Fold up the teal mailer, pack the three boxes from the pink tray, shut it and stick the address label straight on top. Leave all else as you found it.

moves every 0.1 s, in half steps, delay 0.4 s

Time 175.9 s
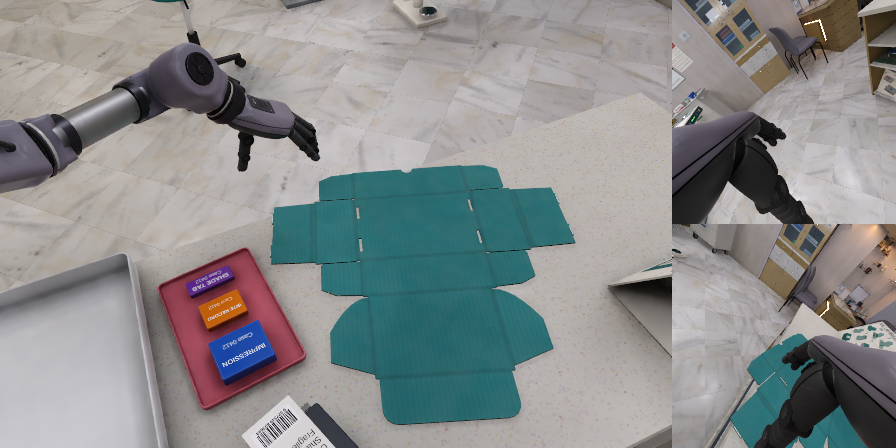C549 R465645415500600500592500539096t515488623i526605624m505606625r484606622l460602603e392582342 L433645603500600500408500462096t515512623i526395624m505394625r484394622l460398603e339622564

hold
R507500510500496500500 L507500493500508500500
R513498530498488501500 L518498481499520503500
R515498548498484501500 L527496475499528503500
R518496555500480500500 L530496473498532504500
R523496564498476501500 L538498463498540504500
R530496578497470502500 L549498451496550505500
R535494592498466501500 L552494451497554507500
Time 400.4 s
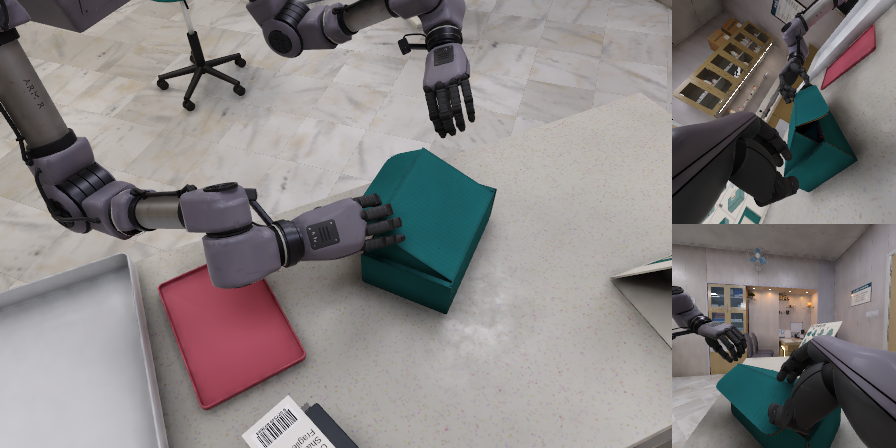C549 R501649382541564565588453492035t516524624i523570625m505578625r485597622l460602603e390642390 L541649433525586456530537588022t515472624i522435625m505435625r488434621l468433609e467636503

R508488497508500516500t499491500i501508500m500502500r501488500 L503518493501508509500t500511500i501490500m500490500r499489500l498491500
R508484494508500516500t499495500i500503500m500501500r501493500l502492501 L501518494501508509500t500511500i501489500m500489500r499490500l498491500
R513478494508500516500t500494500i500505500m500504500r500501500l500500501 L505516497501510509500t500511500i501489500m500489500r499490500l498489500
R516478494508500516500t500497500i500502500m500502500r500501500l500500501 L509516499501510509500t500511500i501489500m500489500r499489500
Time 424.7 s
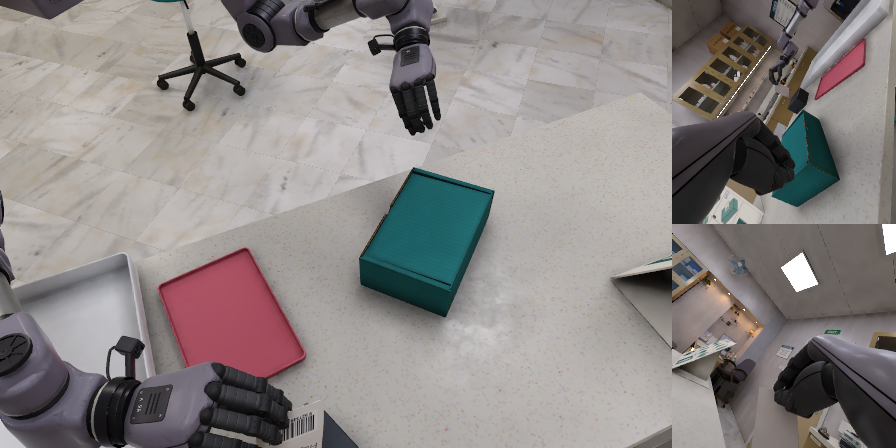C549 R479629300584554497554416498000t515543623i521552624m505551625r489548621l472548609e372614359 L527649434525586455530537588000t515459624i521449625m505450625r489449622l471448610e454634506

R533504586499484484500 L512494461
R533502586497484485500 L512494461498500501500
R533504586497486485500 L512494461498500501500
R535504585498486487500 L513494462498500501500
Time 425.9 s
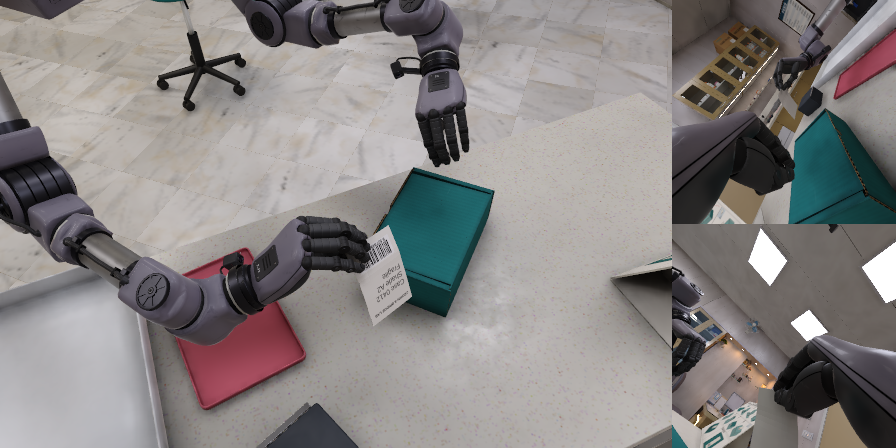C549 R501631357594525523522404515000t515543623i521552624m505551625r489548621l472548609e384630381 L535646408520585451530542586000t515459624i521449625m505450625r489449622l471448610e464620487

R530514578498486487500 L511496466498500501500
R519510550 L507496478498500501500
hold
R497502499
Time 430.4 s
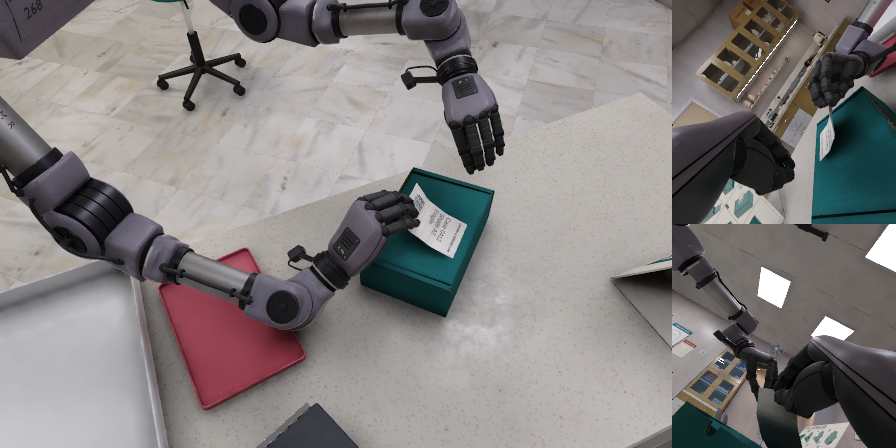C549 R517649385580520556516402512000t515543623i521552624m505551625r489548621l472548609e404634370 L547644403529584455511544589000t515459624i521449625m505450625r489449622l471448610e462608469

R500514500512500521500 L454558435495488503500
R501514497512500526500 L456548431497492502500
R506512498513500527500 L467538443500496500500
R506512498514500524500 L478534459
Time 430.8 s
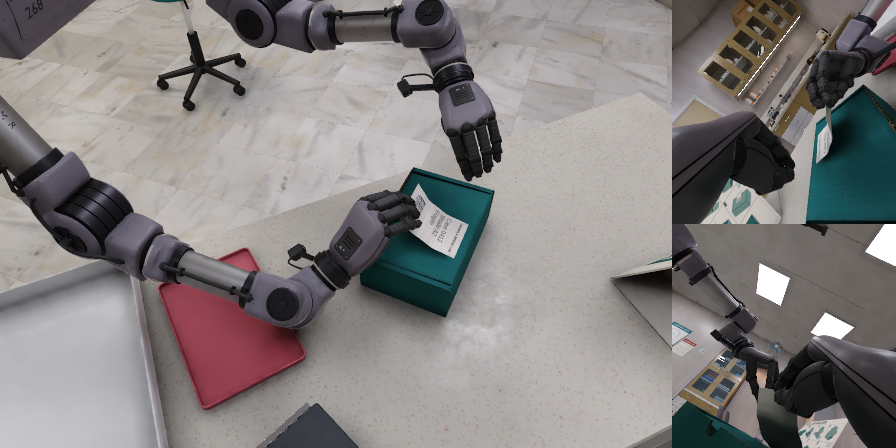C549 R517649385579522557520403510000t515543623i521552624m505551625r489548621l472548609e403634370 L544648400530584455507546589000t515459624i521449625m505450625r489449622l471448610e460610468

R504508499508500516500 L487532477
L493526493
L493526500t503488496i499509496m500504498
Lt504478490i499516493m500508496
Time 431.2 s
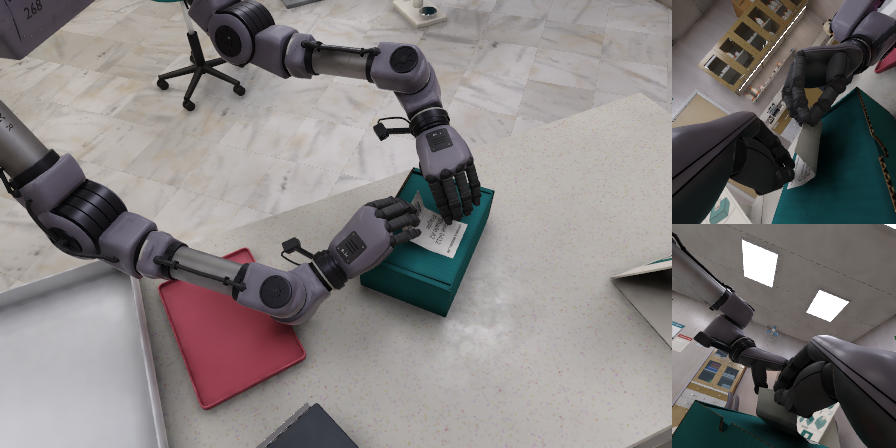C549 R518653385574531559538408500000t515543623i521552625m505550625r489548621l472548609e401636372 L536658387531584455502547588000t515459624i521449625m505450625r489449622l471448610e452614461

Lt505474487i498519491m500510495
hold
Rt501504498i500497499m500499499
R497498499t500502500i500499500 L493518500
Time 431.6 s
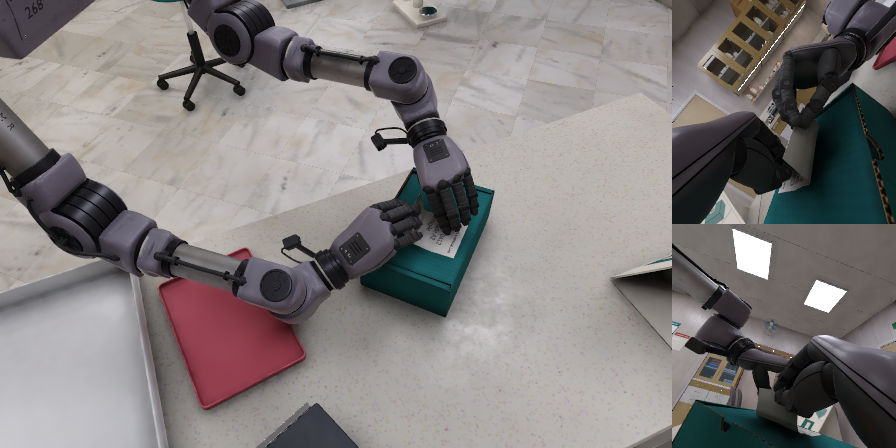C549 R518654385573533560543410498000t515543623i521552624m505550625r489548621l472548609e400636373 L536660385532583455502547588000t513453622i521448626m505448626r489449622l471448610e451613460

R498496501t500499500i500501500m500501500
R497496502r500501500l500501500
R495496503t500499500i500501500m500501501r500502500l500502500
R492496503t500499500i500501500m500502500
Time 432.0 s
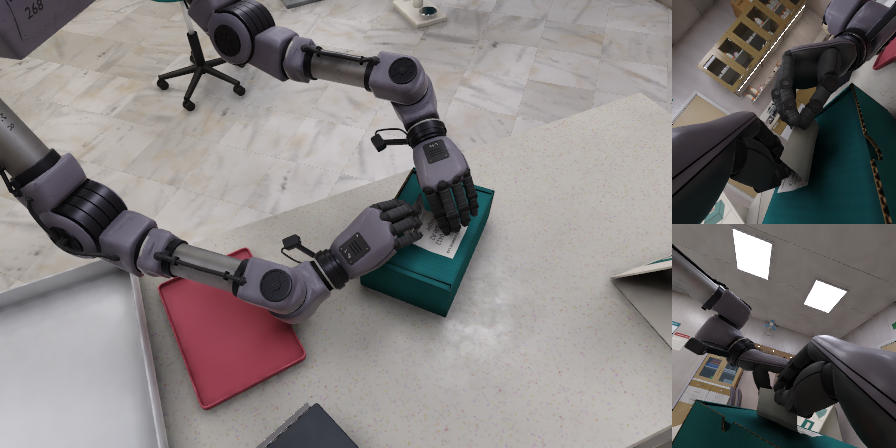C549 R518653385573533560542409498000t515543623i521553625m505550625r489548621l472548609e400636373 L536661385532583454502547588000t513453622i521449625m505448626r489449622l471448610e452613459

R489496505t500497500i500503500m500504500r500504500l499504500
R482498509t500491500i501506500m500509500r499508500l498508500
R476500511t501489500r499511500l497513501
R470502513t501489501l498508500
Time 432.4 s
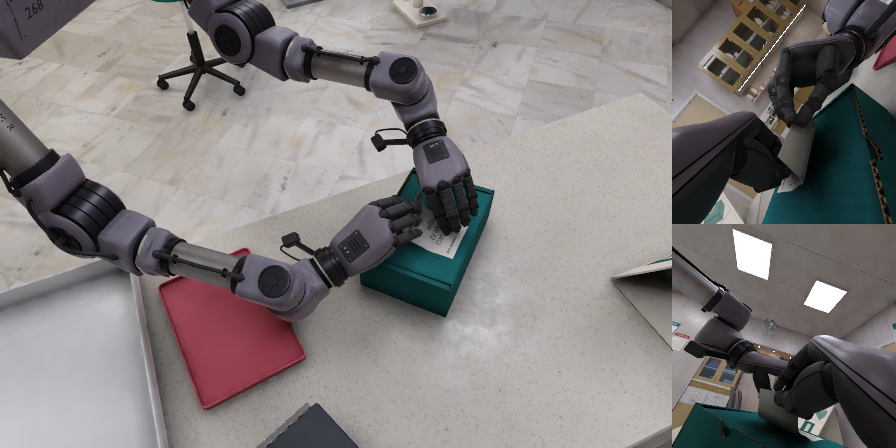C549 R518652385573533560542409498000t514542623i521554625m505552625r489549621l471549609e399637373 L536661385532583454502548588000t513453622i521449625m505448626r489449622l471448610e452613460

R470500513t502495500i500502500l499505500
R478502507t501501501
Rt500503501
Rt500504500i500501501r500500501
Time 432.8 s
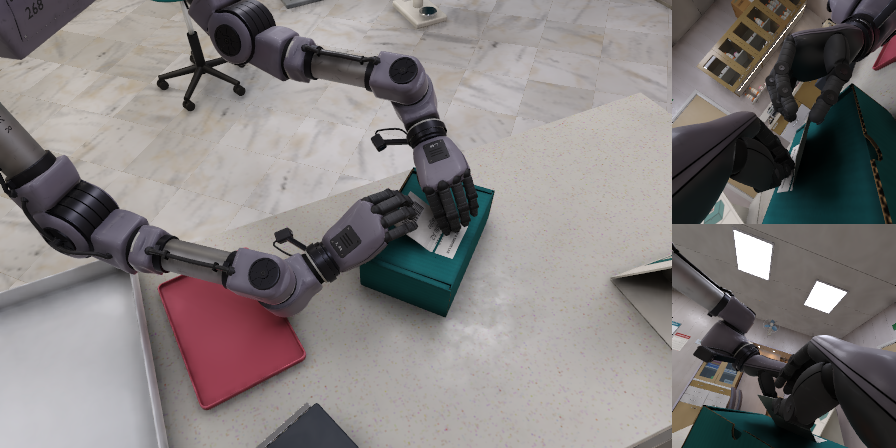C549 R514652388573533560542409498014t514531624i522560625m505560625r488559621l469560610e395639375 L536661385532583454502548588000t513453622i521449625m505448626r489449622l471448610e452613460

hold
hold
hold
R496502501
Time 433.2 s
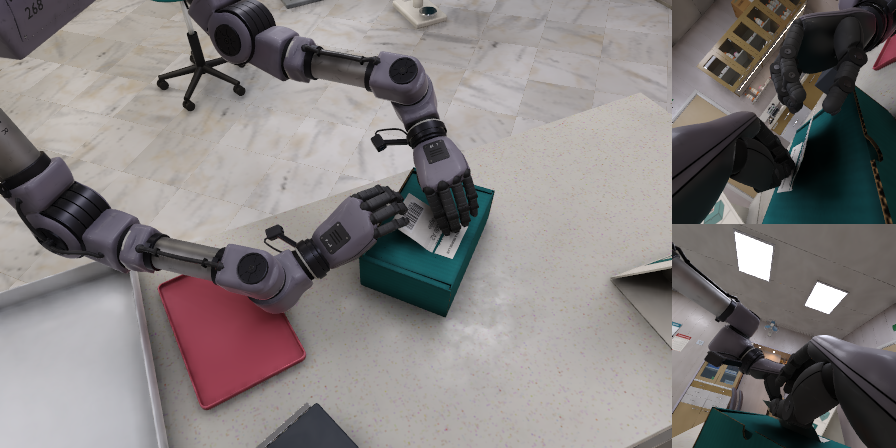C549 R511652389573533560542409498016t515530625i522561625m505561625r488561621l469562610e391641376 L536661385532583454502548588000t513453622i521449625m505448626r489449622l471448610e452613459

hold
hold
hold
R497500495494502516500 L493516500
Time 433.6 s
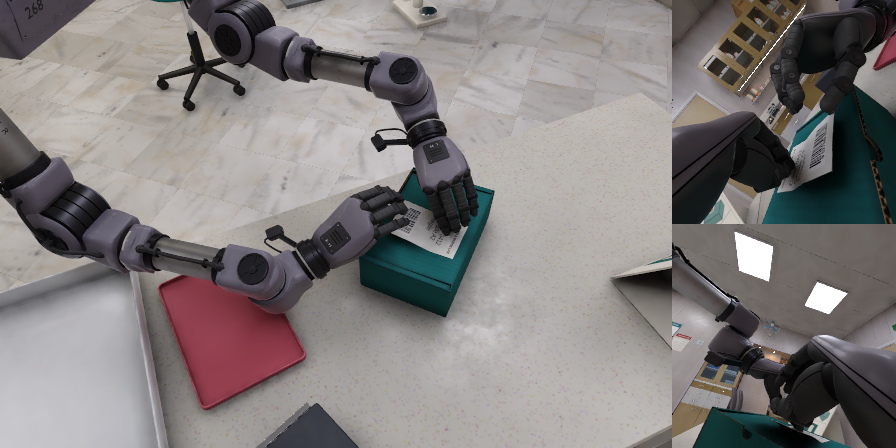C549 R511652389573533560542409498014t515532624i522562626m505561625r488561622l469563610e391641376 L536661385532583454502548588000t513453622i521449625m505448626r489449622l471448610e452613459

R496496491488504529500 L493514497
R498492487483508533500 L493512497
R500492486483508533500
R500494486483508533500
R500496486483508533500
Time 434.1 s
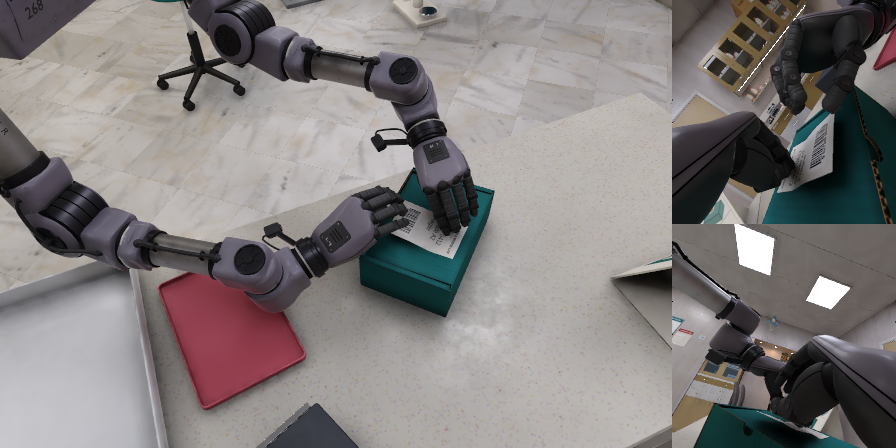C549 R511652388570540559549413501014t515532624i522562626m505561625r488561622l469563610e390641377 L536660385532583454502547588000t513453622i521449625m505448626r489449622l471448610e452613459

R501500480485510532500
R503506472486512529500
R505522461491516518500
R506536455497516507500
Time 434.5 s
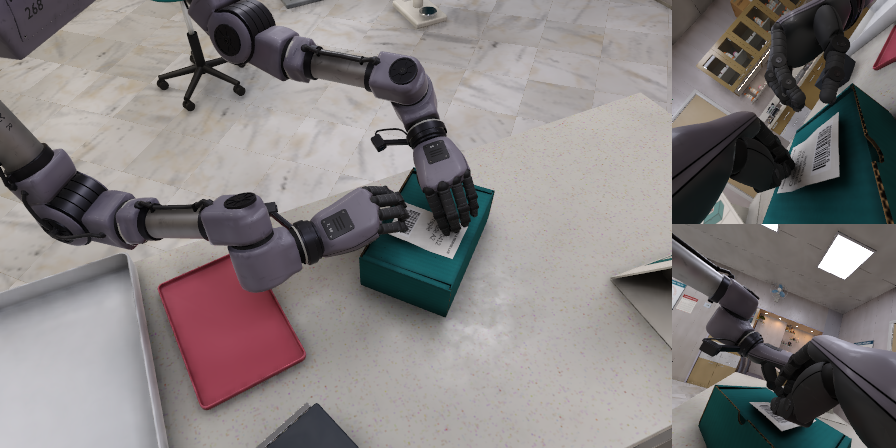C549 R511652385561562549569428507014t515532624i522562626m505561625r488561622l469563610e389642384 L536660384532583455502547588000t513453622i521449625m505448626r489449622l471448610e452613459

R504544466498510501500
R503540483 L494512499501498502500
R501524494 L498514494499496503500
L499514488498494501500
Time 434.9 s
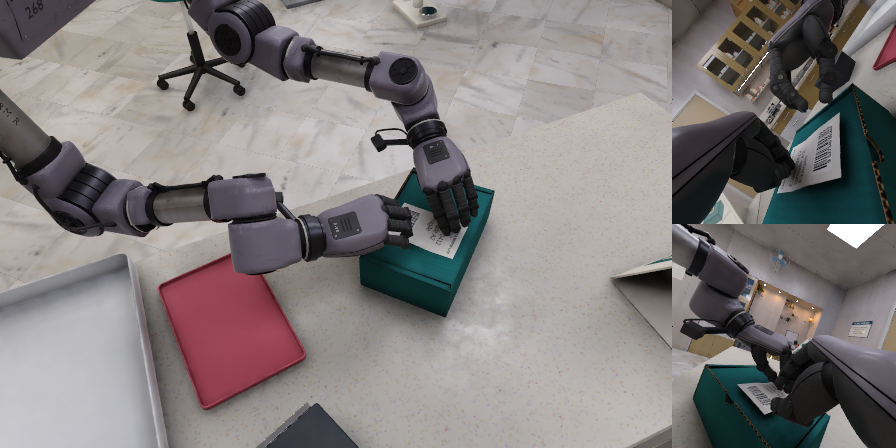C549 R512656377554575538581441504014t515532624i522562626m505561625r488561622l469563610e392642386 L536660384532583455502547588000t513453622i521449625m505448626r489449622l471448610e452613459

Rt497493502 L489514495502502499500
R498508501t496492503 L474514508506512498500
Rt496491503 L462514516507518500500
Rt495490503 L458514520507520500500
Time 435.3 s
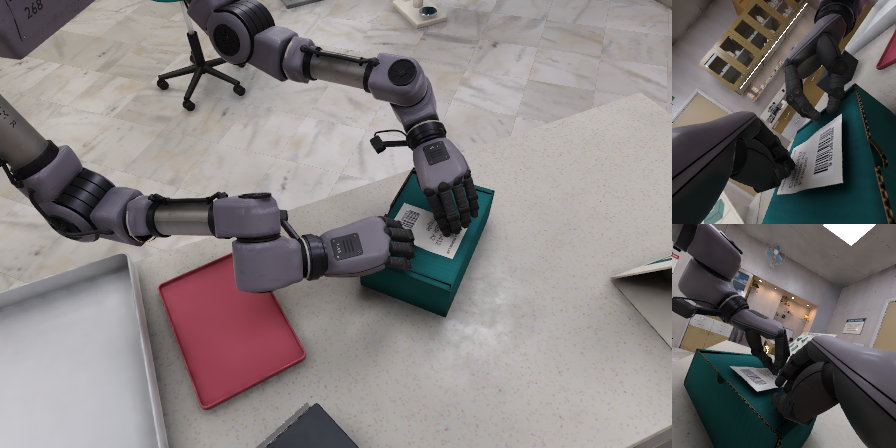C549 R513660375555575537580440503009t518538623i522562626m505561625r488561622l469563610e392641384 L536660383532583454500548588000t513453622i521449625m505448626r489449622l471448610e452613459

Rt495489502 L459512522509522499500
Rt494487502 L459514522509522499500
Rt494487502 L459514522509520499500
Rt494486502 L459512522508520497500
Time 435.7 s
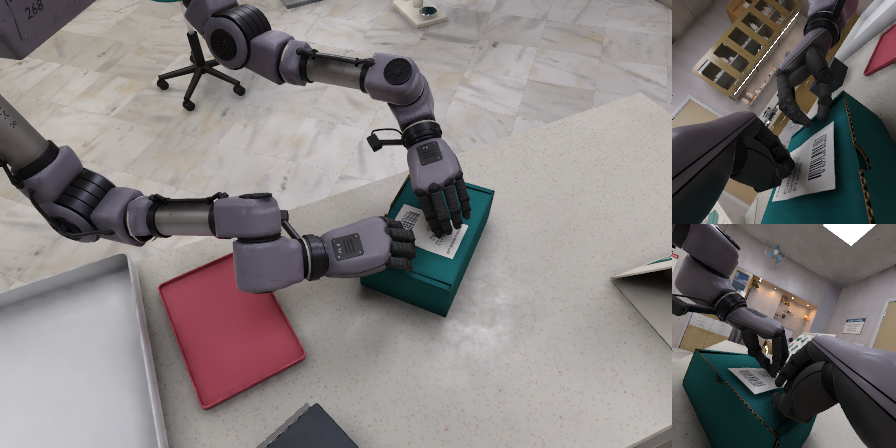C549 R513660374555575537580440503009t517538623i522562626m505561625r488561622l469563610e392641385 L531660385529584454510545589000t513452622i521448626m505448626r489449622l471448610e449616459

Rt494485502 L461512521508520497500
L463512520509520499500
Rt493484503 L476512514t505483492i499515494m500508496
Rt493484503 Lt503492496i499509496m500505497
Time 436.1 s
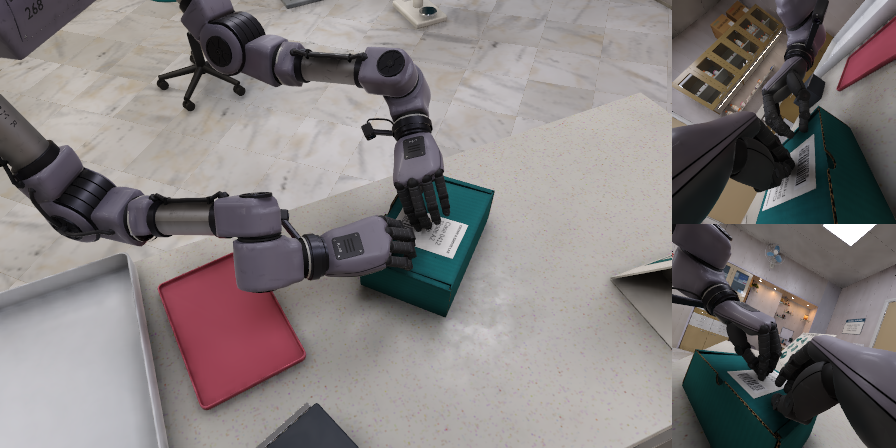C549 R513660375555575537580440503010t517537623i522562626m505561625r488561622l469563610e392641385 L523661388525585454524541588000t513452622i521448626m505448626r489449622l471448610e445620460

Rt493483503 L492512506t502501500i500505499m500503499
Rt493483502 Lt501504500i500502499m500501499
R493512500t493483502 L491510504t502497498i499506498m500503499
R493498500t493482502 L492494503t504485493i499513494m500507496
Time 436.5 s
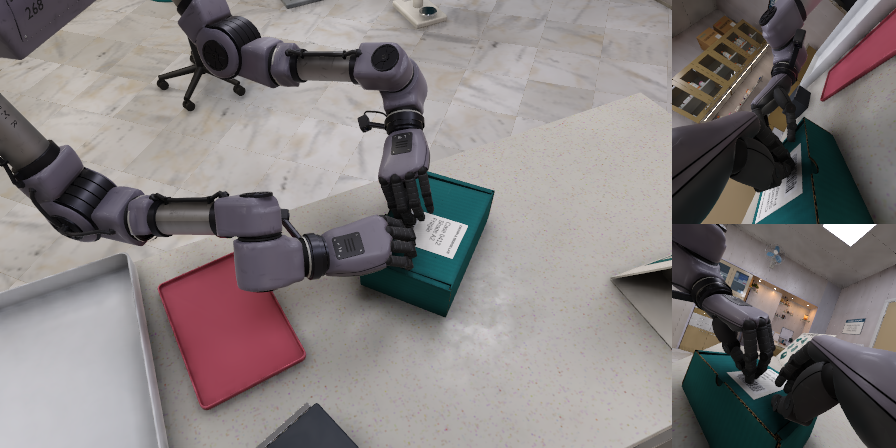C549 R513660375555575537580440502011t516535624i522562626m505561625r488561622l469563610e392641385 L519661391522586454532538587000t514453622i521448626m505448626r489449622l471448610e444621461

R491480497t493480502i500501500m500502500r500502500l500501500 L497474509t505480491m500508496r500499500l500499500
R479462487t495478501i500504500m500505500r500505500l499505500 L509448532502504499500t503495499i500496501m500492501r499487503l498489502
R467452476t498481499i501508500m500508500r499508500l499507500 L523434564t500527505i503471505m500465504r497464504l493467500
R457450471t503496499i501510500m500510500r499509500l498508500 L534444588498496501500t501550503i505449501m500453502r496453500l491459496
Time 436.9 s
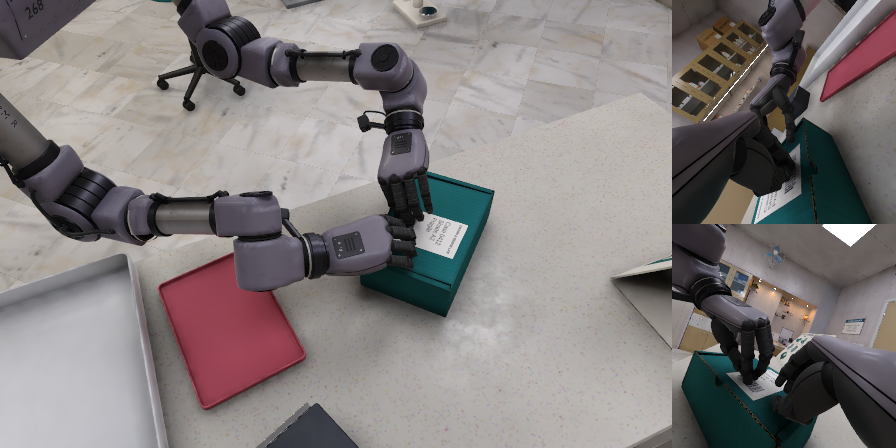C549 R513659375555575537580440502014t514532624i522562626m505561625r488561622l469563610e393641385 L519661391522587455532537587000t513456622i521451625m505449625r489449622l471448610e444621461

R450458471t505503499i501511500m500511500r499510500l498510500 L535464599495488503500t502549501m500457498r497464498
R444466470t505503500i501511500m500511500r499511500l498511500 L533476600495484503500t502533496
R441470469t503497500i501511500m500511500r499511500l498511500 L536478601495484503500i501488496m500490497r499491498l498491496
R441472469t501493500i501510500m500511500r499511500l498511500 L538478600495484503500
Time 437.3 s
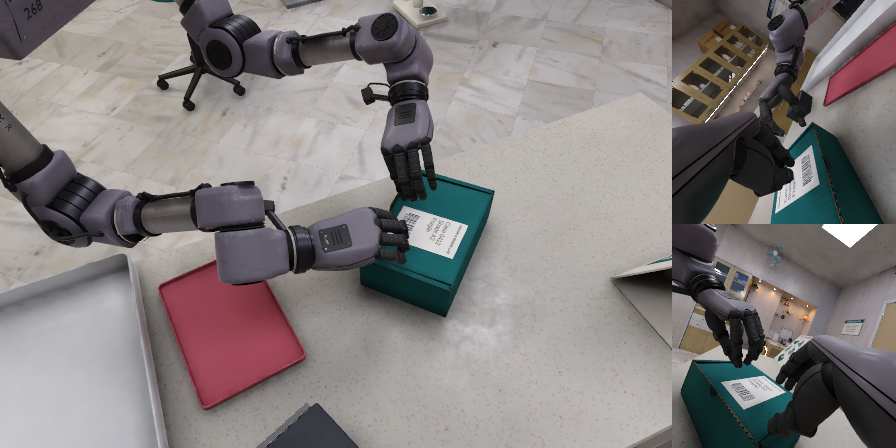C549 R507650370555576536580441503044t510510625i522569626m505569625r487569622l467570610e388642381 L523649403522587455532537587044t513480627i523424630m505418629r486415626l464417610e446623467

R442472471t500490500i501510500m500511500r499511500 L539480602495484503500
R440474471t500490500i501510500m500511500r499511500l498509498 L537480603495484503500
R443474473t500489500i501511500m500510500r499511499l498509497 L534480595495486503500
R465484483t500489500i501511500m500510500r499510499l498508496 L522488558497490502500
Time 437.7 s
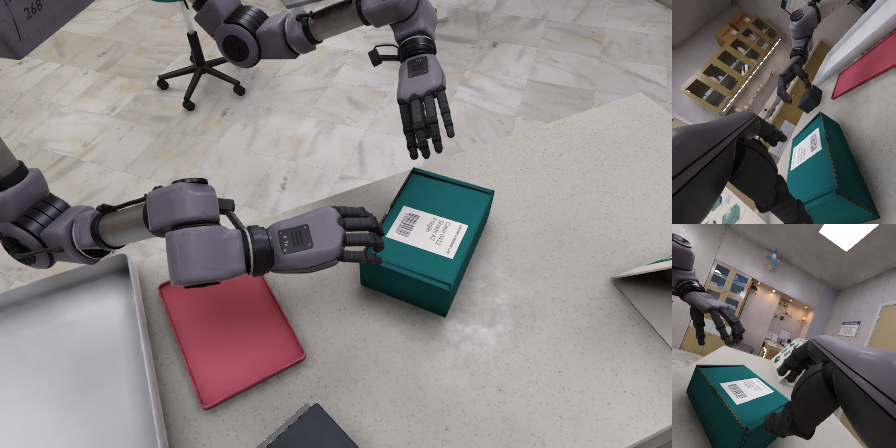C549 R496643364554576536580441503056t515511625i524582626m505582625r486582622l465582610e379643374 L529644421525586455522541589096t515511623i525399626m505394625r484396623l461401605e448626479

Rt500489499m500511500r499509500l498507497 L508496519
Rt501492498i501507498m500509499r499506500l498507496
Rm500505500r499506500l499504498
Rm500502500l500502499
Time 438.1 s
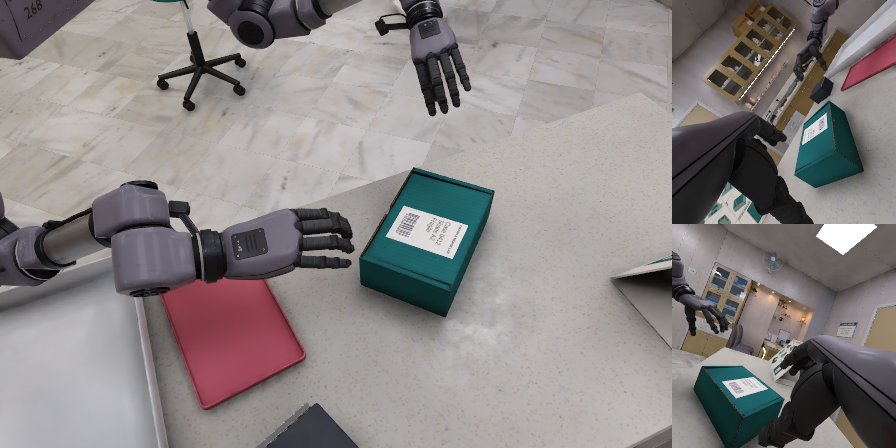C549 R483637359554576537580441503087t515496625i525598626m505597626r485598622l462595607e363640359 L537640443528585455511544589096t515512623i526399626m505394625r484394622l461399604e452626499

R500500500500502500500t500499500r500502500 L500500500
R500500500 L500500500
hold
hold
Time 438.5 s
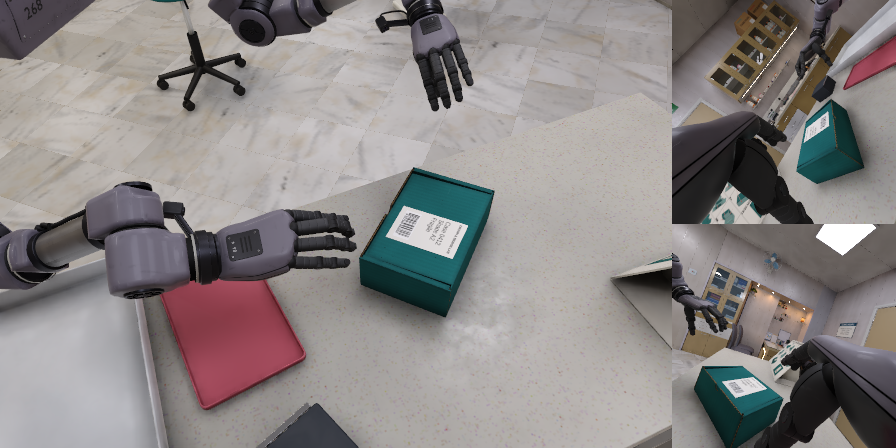C549 R483637358554575537580441503096t515489623i525601626m505606625r484605622l461599605e363640359 L537640443528585455510544589096t515512623i526399626m505394625r484394622l461399604e452626499

hold
hold
hold
hold
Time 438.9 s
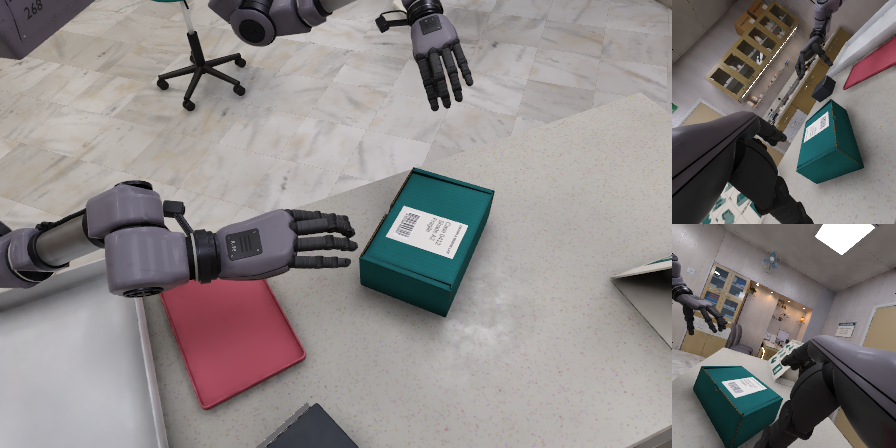C549 R483637358555575536580441502096t515488623i525601626m505606625r484606622l460602603e363640359 L537640443528585455510544589096t515512623i526399626m505394625r484394622l461399604e452626499

hold
hold
hold
hold
